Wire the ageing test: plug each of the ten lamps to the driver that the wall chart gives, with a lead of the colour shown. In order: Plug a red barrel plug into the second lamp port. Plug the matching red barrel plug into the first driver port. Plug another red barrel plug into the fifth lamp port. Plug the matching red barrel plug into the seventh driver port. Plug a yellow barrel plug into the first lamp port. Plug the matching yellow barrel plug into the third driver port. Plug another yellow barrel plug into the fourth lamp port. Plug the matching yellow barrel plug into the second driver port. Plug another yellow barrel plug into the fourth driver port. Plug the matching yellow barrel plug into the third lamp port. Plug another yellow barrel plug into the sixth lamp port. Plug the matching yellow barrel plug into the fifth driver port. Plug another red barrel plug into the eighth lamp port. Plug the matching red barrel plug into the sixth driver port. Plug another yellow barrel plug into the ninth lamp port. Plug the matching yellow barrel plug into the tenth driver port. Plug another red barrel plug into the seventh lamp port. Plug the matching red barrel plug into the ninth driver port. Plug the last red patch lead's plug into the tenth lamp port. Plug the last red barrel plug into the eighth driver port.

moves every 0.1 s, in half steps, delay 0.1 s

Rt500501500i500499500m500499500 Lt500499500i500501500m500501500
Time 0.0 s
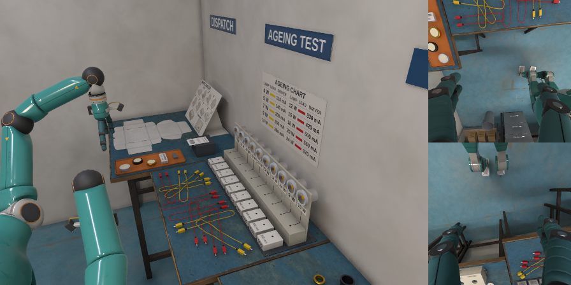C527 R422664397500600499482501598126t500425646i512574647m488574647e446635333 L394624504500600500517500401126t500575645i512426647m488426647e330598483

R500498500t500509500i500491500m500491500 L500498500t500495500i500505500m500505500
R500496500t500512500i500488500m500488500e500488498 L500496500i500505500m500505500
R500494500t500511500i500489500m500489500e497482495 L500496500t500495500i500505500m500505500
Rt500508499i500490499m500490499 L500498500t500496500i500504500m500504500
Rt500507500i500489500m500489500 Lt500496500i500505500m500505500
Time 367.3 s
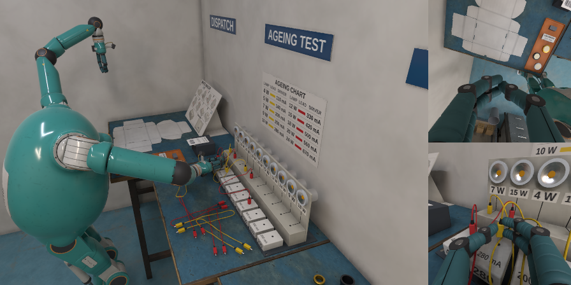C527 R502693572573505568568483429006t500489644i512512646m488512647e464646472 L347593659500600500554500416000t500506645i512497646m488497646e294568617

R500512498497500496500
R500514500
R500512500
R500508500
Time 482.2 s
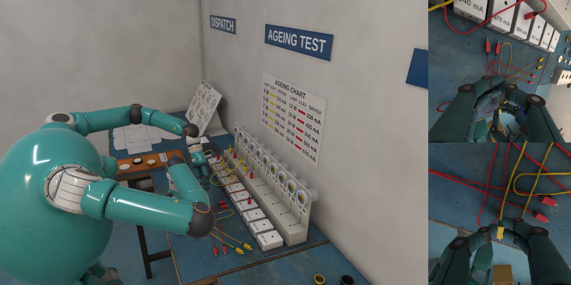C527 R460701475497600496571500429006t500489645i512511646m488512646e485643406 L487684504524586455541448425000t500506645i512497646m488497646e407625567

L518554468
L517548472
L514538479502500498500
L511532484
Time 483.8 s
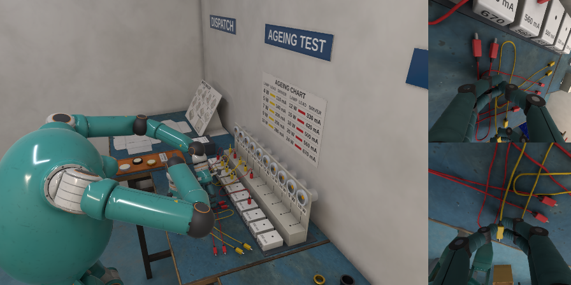C527 R460701475497600497571500429006t500489645i512511646m488512646e485643406 L492699495525586455541449425000t500506645i512497646m488497646e413635557

L500528500
L498526500
L500520500i500503499m500503499
L500514500t500494498i500506498m500506498
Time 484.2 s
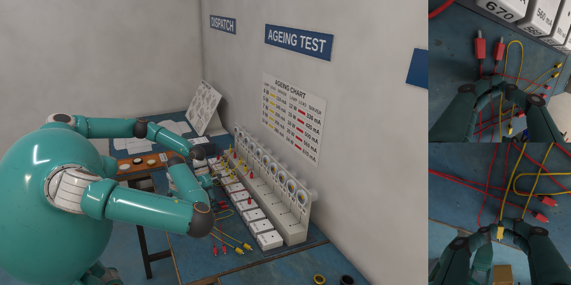C527 R460701475497600497571500429006t500489645i512511646m488512646e485643406 L492705495525586455541449425000t500506645i512497646m488497646e413638556

L500512500t500490495i500508496m500508496
L500512500t500489495
Lm500507497
hold
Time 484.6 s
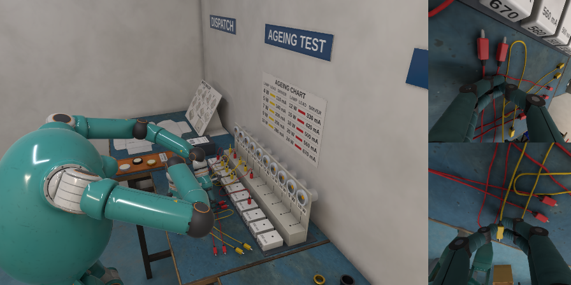C527 R460701475497600497571500429006t500489645i512511646m488512646e485643406 L492707496525586455541449425000t500505645i512500645m488500645e413639555

hold
Lm500506497
hold
hold
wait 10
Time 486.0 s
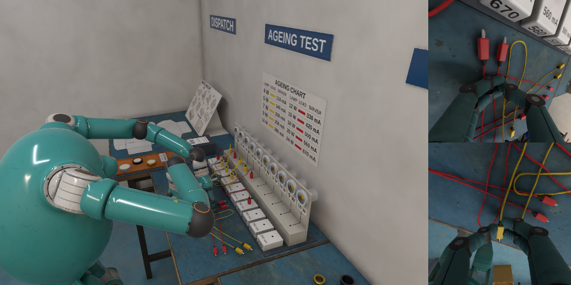C527 R460701475497600497571500429006t500489645i512511646m488512646e485643406 L492707496525586455541449425000t500505645i512500645m488500645e413639555

hold
hold
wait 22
R502494500
R504482499502500502500
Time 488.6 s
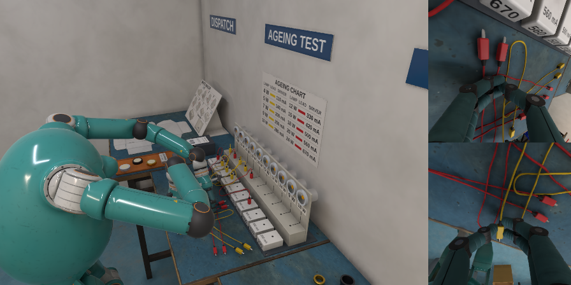C527 R460701475497600497571500429006t500489645i512511646m488512646e485643406 L492707496525586455541449425000t500505645i512500645m488500645e413639555

R512464498509500502500
R519446494513500504500
R533428491517500505500
R545416491520500506500
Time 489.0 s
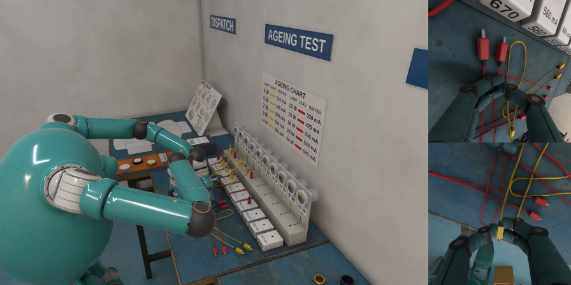C527 R462694475496600502570504429006t500489645i512511646m488512646e486639402 L492707496525586455541449425000t500505645i512500645m488500645e413639555

R556412487522500508500
R562412484522500508500
R562412482524500507500
R560410484524500507500
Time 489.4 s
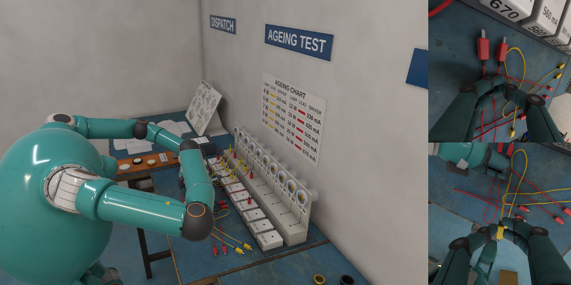C527 R472678473491598516570517430006t500489645i512511646m488512646e485628388 L492707496525586455541449425000t500505645i512500645m488500645e413639555

R554406483524502507500
R547404482524502507500
R540402484524500507500
R534400485522500508500e486464472
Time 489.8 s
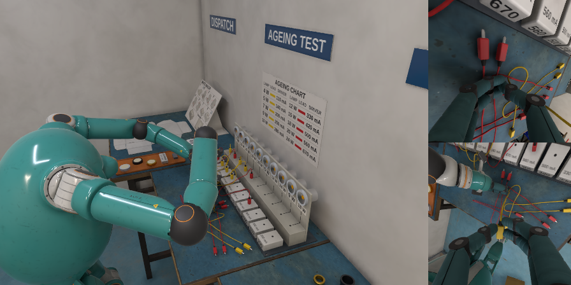C527 R484657470486593533568533434006t500489645i512511646m488512646e482620377 L492707496525586455541449425000t500505645i512500645m488500645e413639555

R526396487522500508500
R520394486524502507500
R514396487524502507500
R512394487524500506500
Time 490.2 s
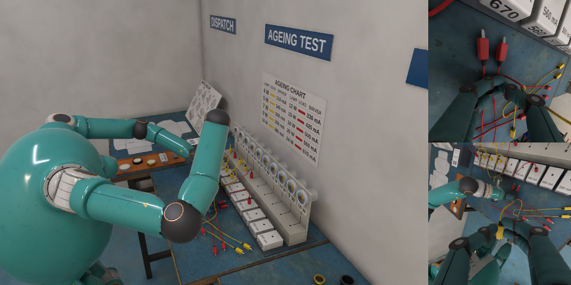C527 R490635467481585549565548441006t500489645i512511646m488512646e479613373 L492707495525586455541449425000t500505645i512500645m488500645e413639555

R508392490524500506500
R504392491524500507500
R502394491524500507500
R503394493524500507500t500506498
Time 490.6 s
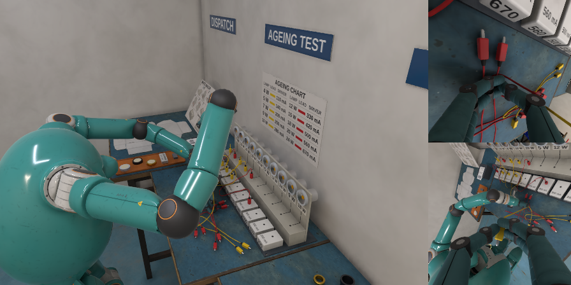C527 R492608465478572565562562452000t500492644i512504644m488513647e478609372 L492707495525586455541449425000t500505645i512500645m488500645e413639555

R501394494524502507500t500505498i500501500
R499394494524502507500m500492497
R499394496524500507500t500504498i500501501m500493498
R499396496524500507500i500501501
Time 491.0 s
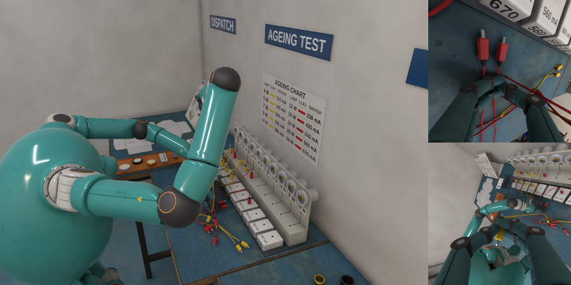C527 R492584464475559577557573463000t500492644i512504644m488513647e479604375 L492707495525586455541449425000t500505645i512500645m488500645e413639555

R502404498520500506500
R502414498517500505500t500503499i500501500
R500430500511500504500m500493498
R500442498507502503500t500502499i500501500m500494498
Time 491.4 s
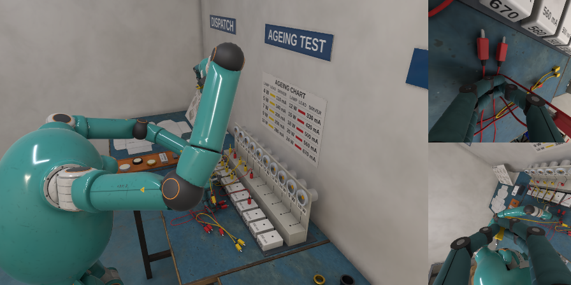C527 R492563464472545585554580475000t500492644i512505645m488513647e481598381 L492707495525586455541449425000t500505645i512500645m488500645e413639555

R502456500i500501501
R502468500t500502499i500502501m500495498
R502480502
R502486500
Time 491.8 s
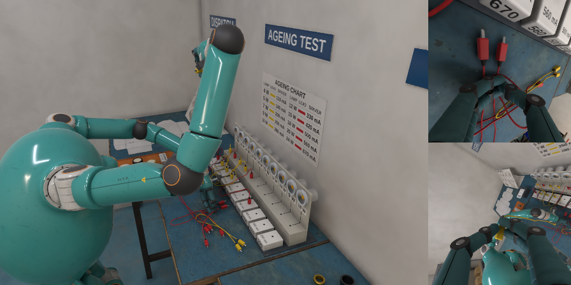C527 R492553463472543586553582477002t500491644i512506645m488513647e481592386 L492707495525586455541449425000t500505645i512500645m488500645e413639555

Rt500503499i500499500
Rt500504499m500494498
hold
hold
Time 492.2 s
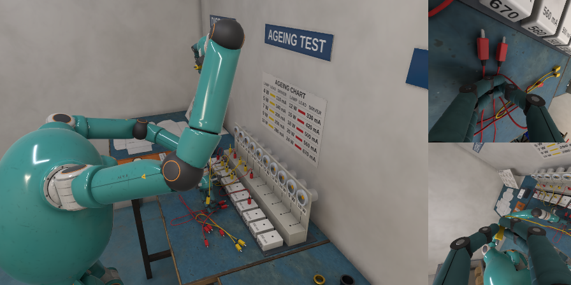C527 R492551463473543586553582477002t500491644i512507645m488513647e481590387 L492707495525586455541449425000t500505645i512500645m488500645e413639555

Rt500503499i500501500
Rt500502499m500495499
Rt500501500i500502501m500496499
R504502501
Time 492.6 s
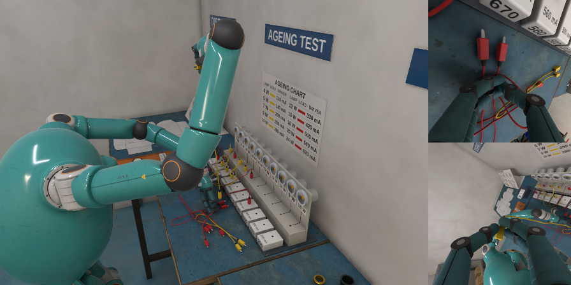C527 R492551463473543586553582477002t500491645i512507645m488514647e481590387 L492707495525586455541449425000t500505645i512500645m488500645e413639555

Rt500501500m500496499
Rt500501499i500501500m500497499
Rt500500499i500502500
Rm500498499
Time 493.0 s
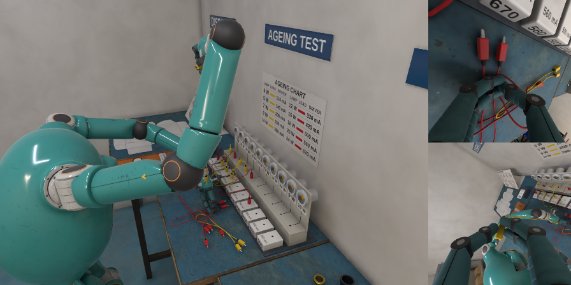C527 R492551464473543586553582477004t500490645i512508646m488513647e481591387 L492707495525586455541449425000t500505645i512500645m488500645e413639555

hold
Rt500503499i500499500m500497499
Rt500507498i500496499m500495499
Rt500509497i500495498m500494498
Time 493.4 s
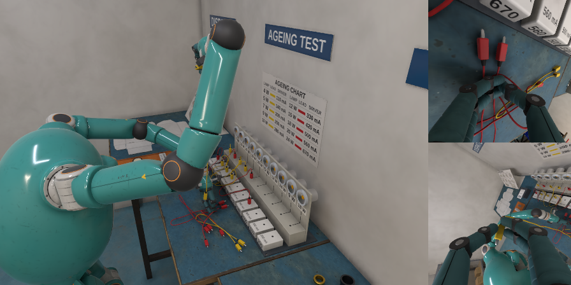C527 R492551464473543586553582477005t500489645i512510646m488513647e481591387 L492707495525586455541449425000t500505645i512500645m488500645e413639555

Rt500507498
Rt500504498i500499499
Rt500501500i500501501m500494498
Ri500502501
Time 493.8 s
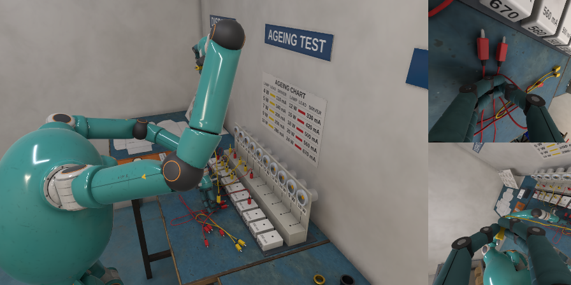C527 R492551464473543586553582477000t500492644i512505644m488514648e481591387 L492707495525586455541449425000t500505645i512500645m488500645e413639555

Rt500501500i500502501m500495498
Rt500500499i500502501
Ri500502501m500496499
Rt500500499m500497499
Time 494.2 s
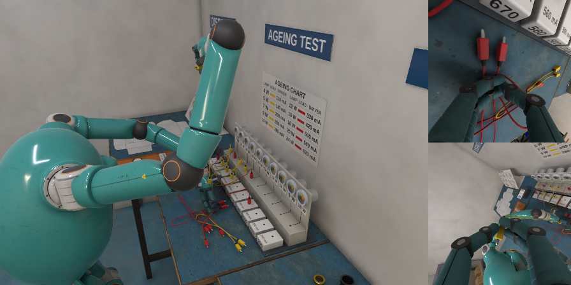C527 R492551464473543586553582477003t500491645i512507645m488514647e481591387 L492707495525586455541449425000t500505645i512500645m488500645e413639555

Rt500501500
Rt500503499m500496499
Rt500505498i500499499
hold
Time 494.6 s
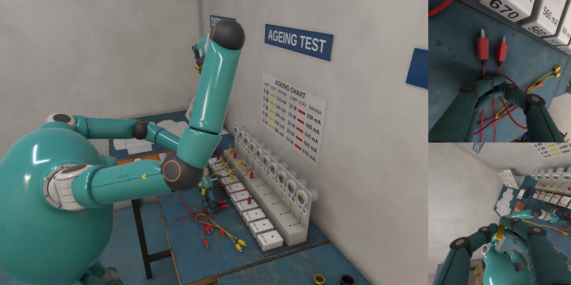C527 R492551464473543586553582477004t500489645i512508646m488513647e481591387 L492707495525586455541449425000t500505645i512500645m488500645e413639555

Rt500503499
hold
hold
hold
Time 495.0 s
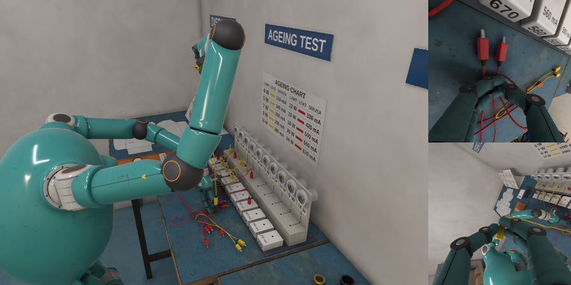C527 R492551464473543586553582477003t500491645i512507645m488514648e481591387 L492707495525586455541449425000t500505645i512500645m488500645e413639555

hold
Ri500501501
Rt500502500
hold
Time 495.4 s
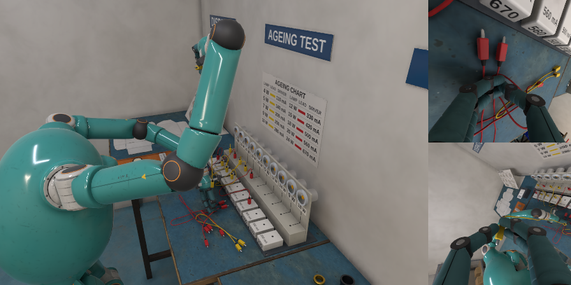C527 R492551464473543586553582477003t500491645i512507645m488514648e481591387 L492707495525586455541449425000t500505645i512500645m488500645e413639555

Rt500501500m500496499
Rm500497499
Rt500501499i500501500
Rt500500499
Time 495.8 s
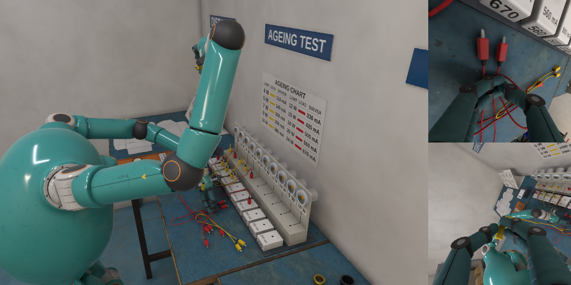C527 R492551464473543586553582477004t500490645i512508646m488514648e481591387 L492707495525586455541449425000t500505645i512500645m488500645e413639555

hold
hold
Rt500502500
Rt500505499i500498500m500496499
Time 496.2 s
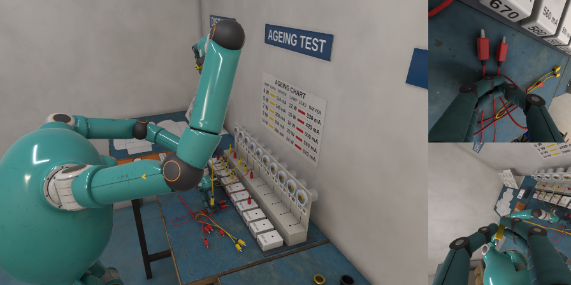C527 R492551464473543586553582477005t500489645i512509646m488513647e481591387 L492707495525586455541449425000t500505645i512500645m488500645e413639555

Rt500506498i500497499m500495498
Rt500504498i500498499m500496498
Rt500502499
Ri500501501m500496499
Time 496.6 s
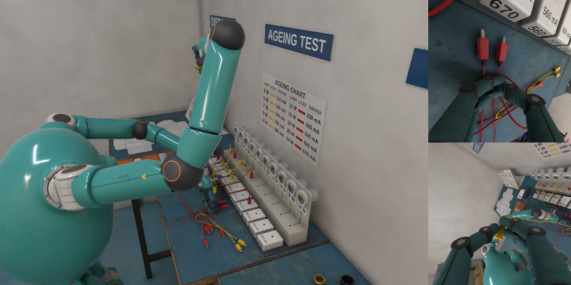C527 R492551464473543586553582477002t500491645i512507646m488514647e481591387 L492707495525586455541449425000t500505645i512500645m488500645e413639555

Rt500501500
hold
Rt500501500i500501500
Rm500497499
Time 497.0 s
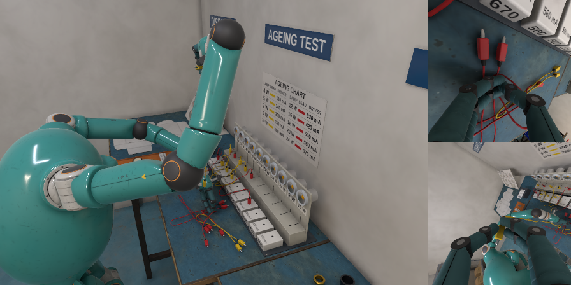C527 R492551464473543586553582477004t500490645i512508646m488513648e481591387 L492707495525586455541449425000t500505645i512500645m488500645e413639555

Rt500501500
Ri500501500
hold
Rt500501499
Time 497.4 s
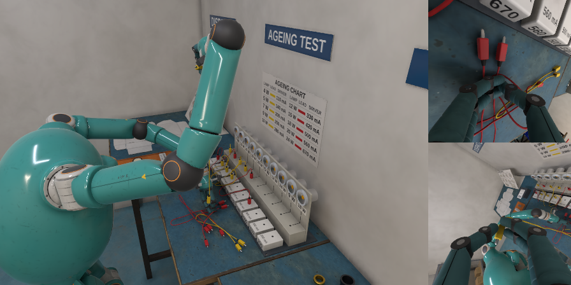C527 R492551464473543586553582477005t500489646i512509646m488513648e481591387 L492707495525586455541449425000t500505645i512500645m488500645e413639555

hold
hold
hold
hold
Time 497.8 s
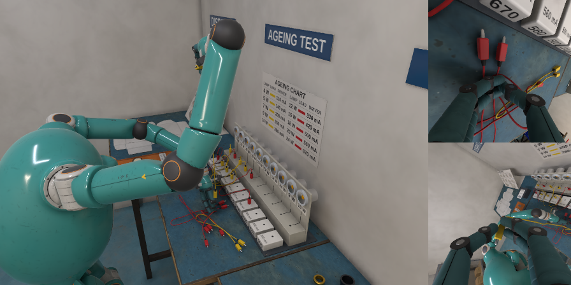C527 R492551464473543586553582477005t500489645i512509646m488513647e481591387 L492707495525586455541449425000t500505645i512500645m488500645e413639555

hold
hold
hold
Rt500502499
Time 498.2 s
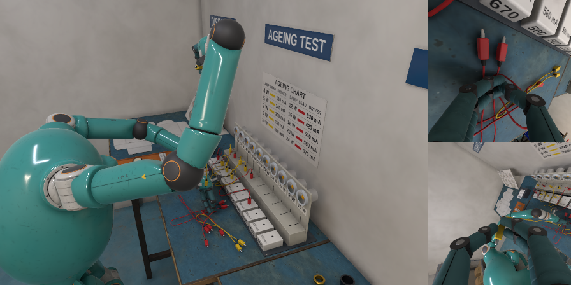C527 R492551464473543586553582477005t500489645i512509646m488513647e481591387 L492707495525586455541449425000t500505645i512500645m488500645e413639555

hold
hold
Ri500499500
Rt500503499
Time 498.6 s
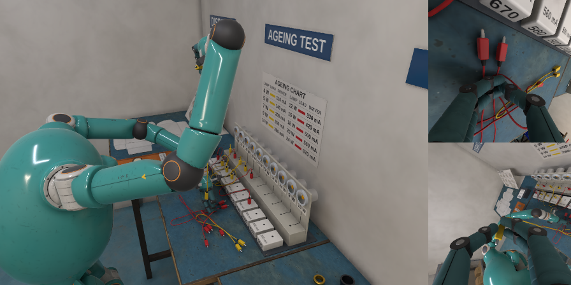C527 R492551464473543586553582477005t500490645i512509646m488513647e481591387 L492707495525586455541449425000t500505645i512500645m488500645e413639555

Rm500497499
hold
Rt500502500
Rt500501500
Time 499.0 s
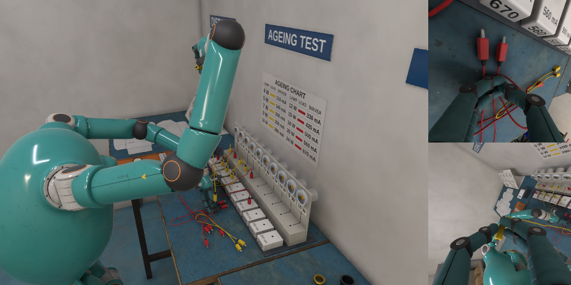C527 R492551464473543586553582477004t500490645i512509646m488513647e481591387 L492707495525586455541449425000t500505645i512500645m488500645e413639555

Ri500501500
hold
hold
Rt500501499
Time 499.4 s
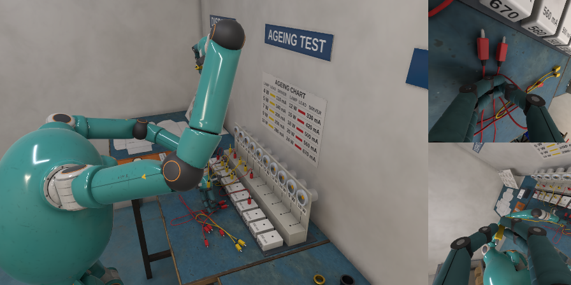C527 R492551464473543586553582477004t500490646i512509646m488513647e481591387 L492707495525586455541449425000t500505645i512500645m488500645e413639555

hold
Rt500501500
Rt500501500
Rt500502499
